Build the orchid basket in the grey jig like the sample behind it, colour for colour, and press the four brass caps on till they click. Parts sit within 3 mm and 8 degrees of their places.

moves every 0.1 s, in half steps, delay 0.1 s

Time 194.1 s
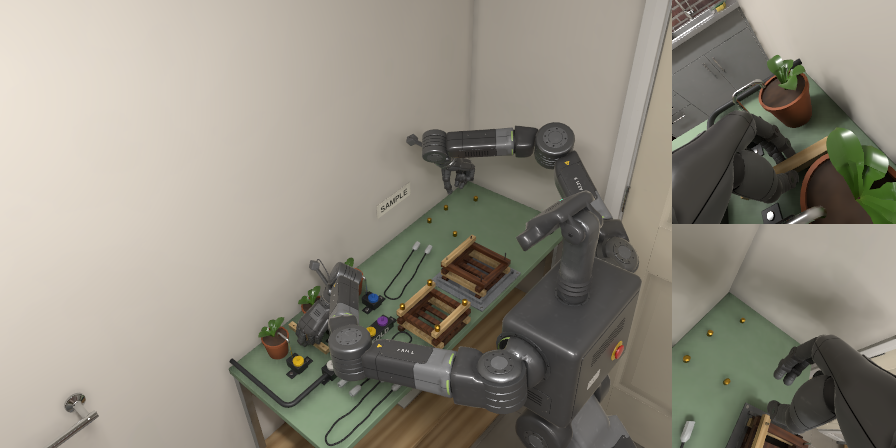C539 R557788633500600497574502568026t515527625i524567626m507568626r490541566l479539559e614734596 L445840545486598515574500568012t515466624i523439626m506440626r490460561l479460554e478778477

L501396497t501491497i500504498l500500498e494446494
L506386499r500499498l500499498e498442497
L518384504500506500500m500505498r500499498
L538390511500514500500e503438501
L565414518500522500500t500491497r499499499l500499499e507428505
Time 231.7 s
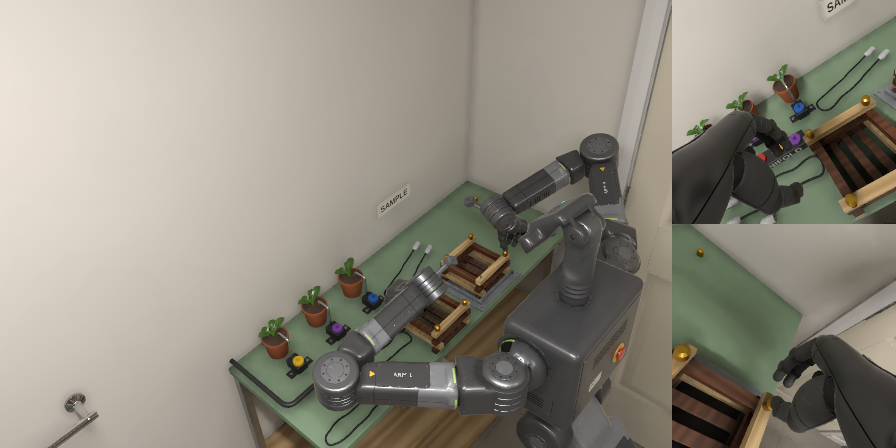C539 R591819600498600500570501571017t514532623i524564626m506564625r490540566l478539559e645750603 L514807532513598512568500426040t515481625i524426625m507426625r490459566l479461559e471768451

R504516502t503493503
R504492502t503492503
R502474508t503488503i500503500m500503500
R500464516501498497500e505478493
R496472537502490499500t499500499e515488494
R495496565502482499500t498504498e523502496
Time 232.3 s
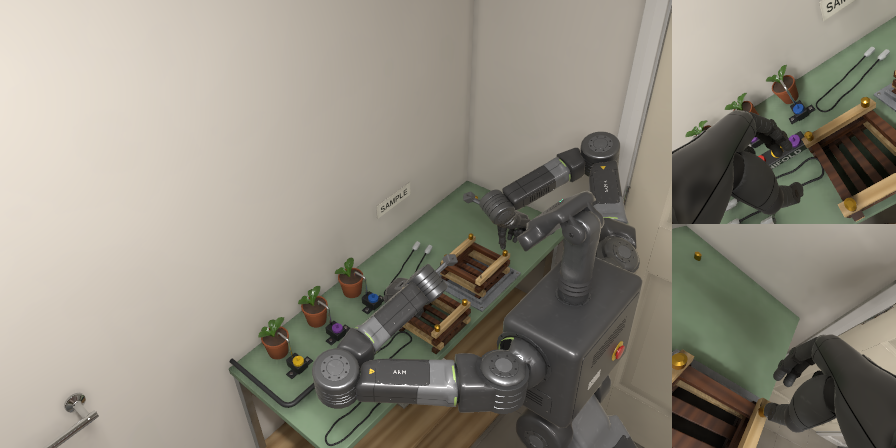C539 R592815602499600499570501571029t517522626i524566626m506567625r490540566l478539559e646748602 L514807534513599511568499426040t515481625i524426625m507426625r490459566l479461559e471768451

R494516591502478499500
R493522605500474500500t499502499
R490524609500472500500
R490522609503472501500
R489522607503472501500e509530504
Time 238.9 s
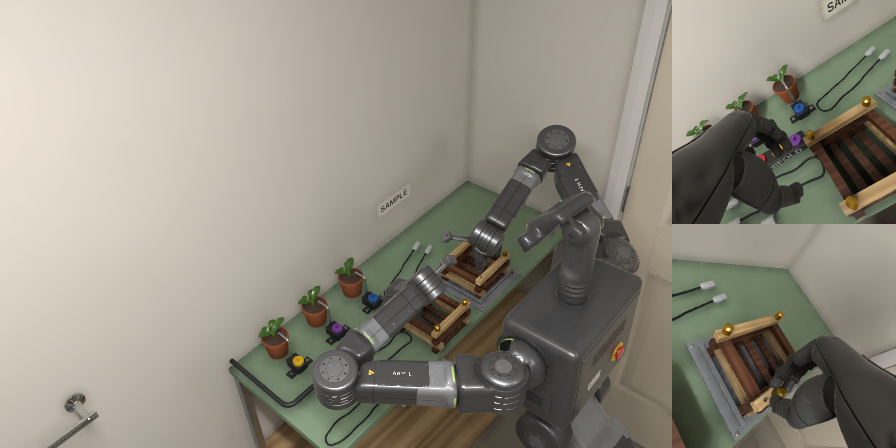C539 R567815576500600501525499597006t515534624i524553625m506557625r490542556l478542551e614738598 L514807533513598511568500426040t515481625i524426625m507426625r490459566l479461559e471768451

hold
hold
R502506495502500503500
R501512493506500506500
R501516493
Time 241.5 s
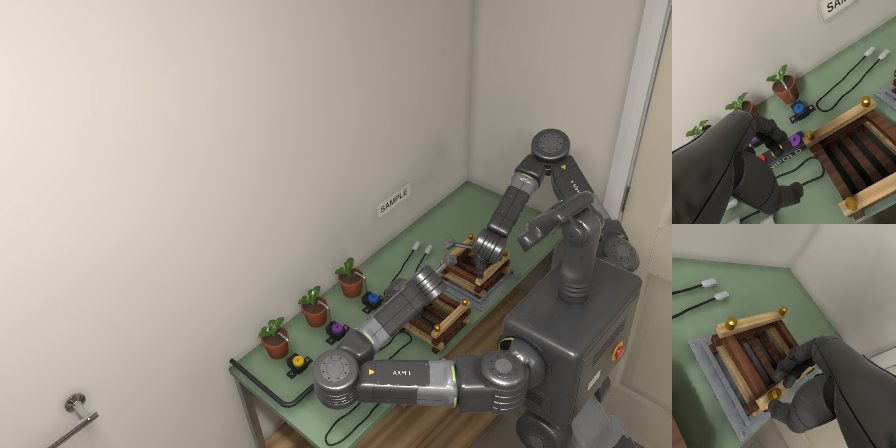C539 R567819576497600504525497597020t515529624i524564625m506564626r490541560l478541553e613740599 L514807533513598511568500426040t515481625i524426625m507426625r490459566l479461559e471768451

R508496523494500497500r500500502l501498503
R506504515496500498500r500500502l501499504
R503510505r500500502l500500502
R502514499
R501516497l500500501
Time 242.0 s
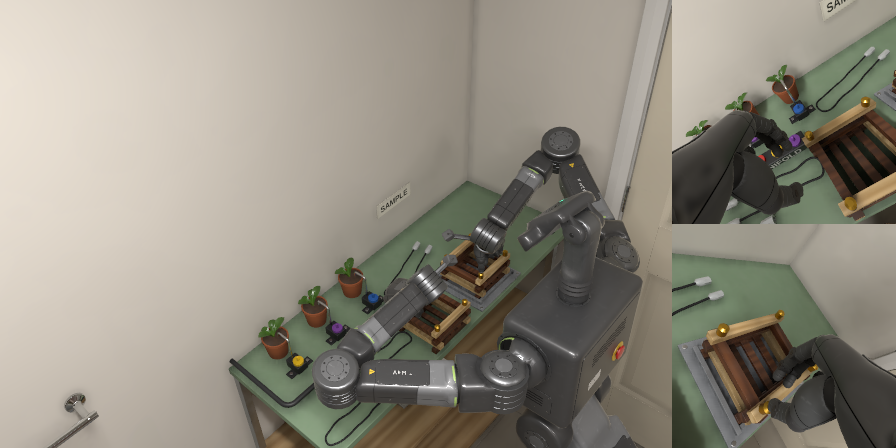C539 R569818580500600500525500597020t515529624i524565625m506564626r490540565l479539559e619741600 L514807533513598511568500426040t515481625i524426625m507426625r490459566l479461559e471768451

R502522499
R503526501
R503530501t501498501
R504532502t501497502
hold
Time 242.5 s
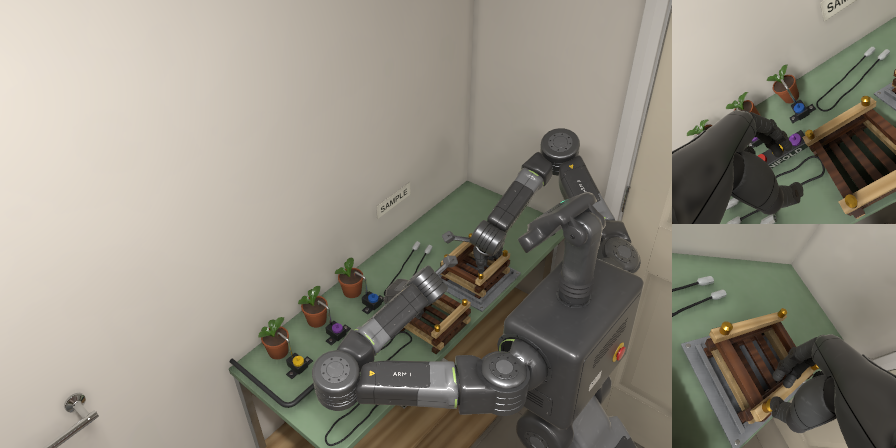C539 R568819579499600500525501597017t514532623i524565625m506564626r490540566l479539560e619742600 L514807532513598512568500426040t515481625i524426625m507426625r490459566l479461559e471768451

Rt502495503
Rt502494503
Rt503493503
hold
R506520503t503492502e485500497
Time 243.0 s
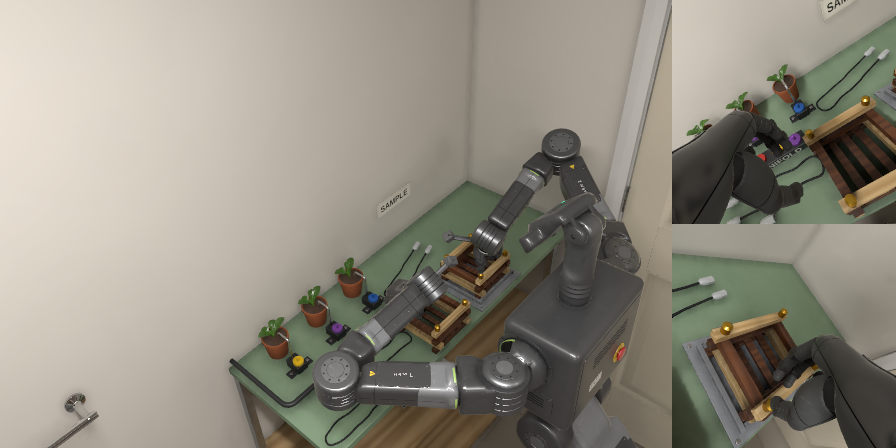C539 R568819579498600499525501597017t514532624i524565625m506564626r490540566l479539560e619742600 L514807532513598512568500426040t515481625i524426625m507426625r490459566l479461559e471768451

R504496502
R507476508t503486502i500504500m500505500
R509462516502502499500t502480501i500510500m500511500
R523464533502506499500t499486499i500515500m500515500
R542478561502512499500t498490499i500516500m500515500
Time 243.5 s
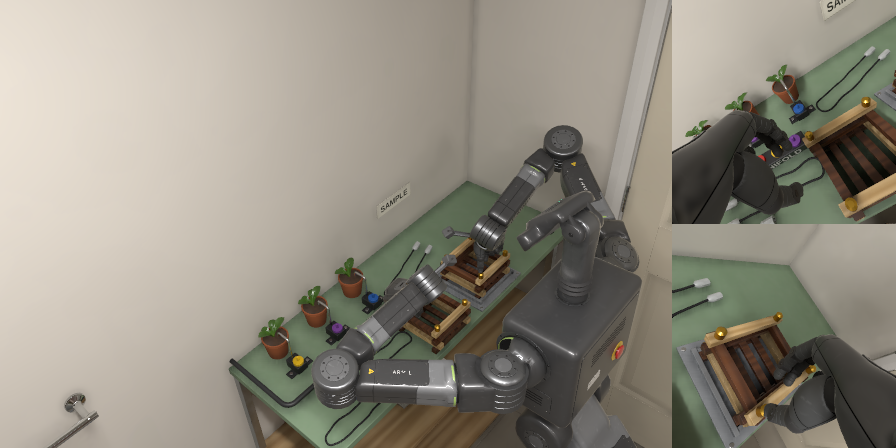C539 R569815581500600499526501597034t517519626i524569625m506569626r490540566l479539560e622739600 L514808533513598511568499426040t515481625i524426625m507426625r490459566l479461559e471768451

R558490587502516499500
R563494600501516502500t499498499m500505499e607524502
R563494603500516500500e601522496
R561494599500516500500
R560494597502518499500
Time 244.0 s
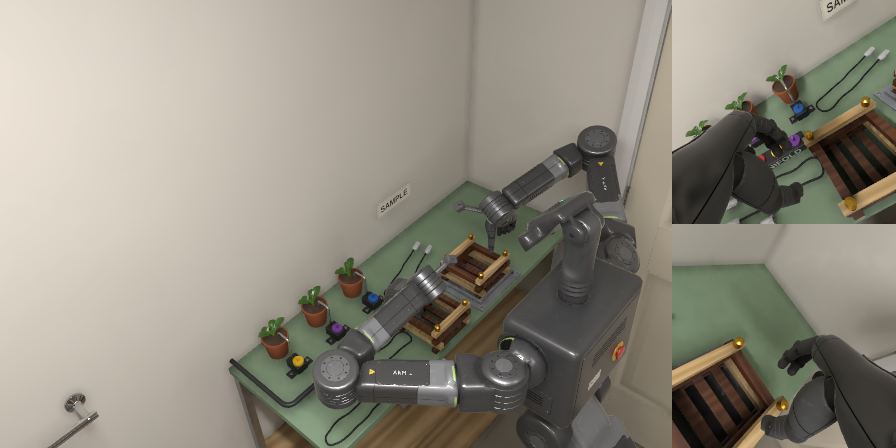C539 R582812602500600499537501593059t516510624i524584626m506584625r490540566l479539560e645743601 L514807533513598511568499426040t515481625i524426625m507426625r490459566l479461559e471768451

R559496593502518499500
R550494580502514499500
R537496557502510499500
R522496536e519504494
hold
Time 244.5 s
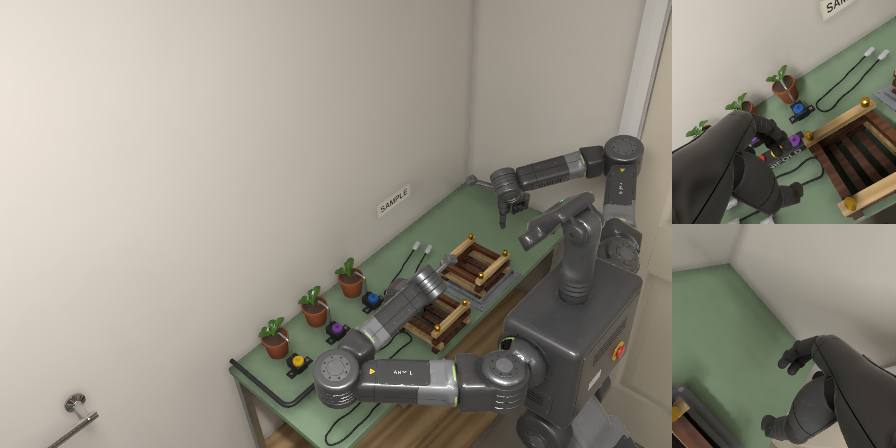C539 R595811623500600499548501588060t516509624i524585625m506584625r490540566l479539560e660751599 L514807533513598511568500426040t515481625i524426625m507426625r490459566l479461559e471768451

hold
R498498497
hold
hold
hold
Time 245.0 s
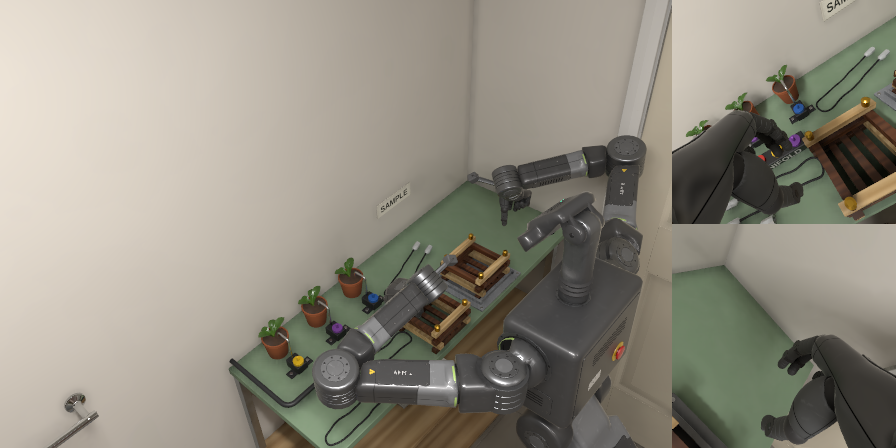C539 R596811625500600499549500587060t516509624i524585625m506584625r490540566l479539560e661750598 L514807533513598511568500426040t515481625i524426625m507426625r490459566l479461559e471768451

hold
hold
hold
hold
hold
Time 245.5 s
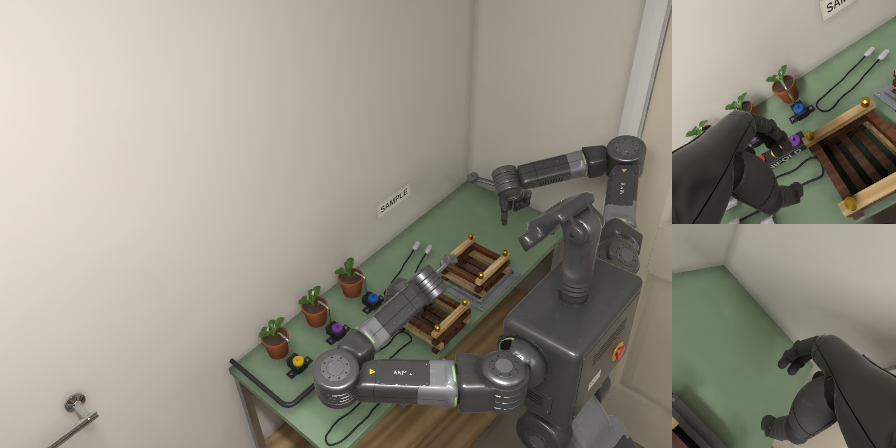C539 R596811625500600499549500587060t516509624i524585625m506584625r490540566l479539560e661750598 L514807533513599511568500426040t515481625i524426625m507426625r490459566l479461559e471768451

hold
hold
hold
hold
hold
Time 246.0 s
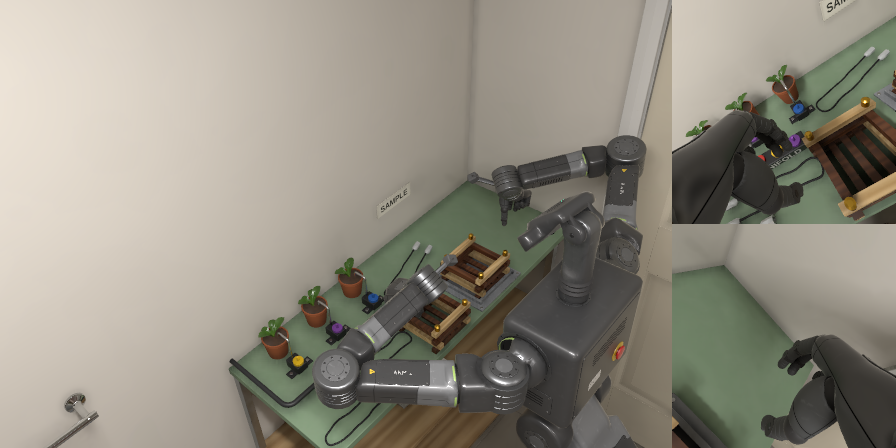C539 R596811625500600499549500587060t516509624i524585625m506584625r490540566l479539560e661750598 L514807533513599511568500426040t515481625i524426625m507426625r490459566l479461559e471768451

done
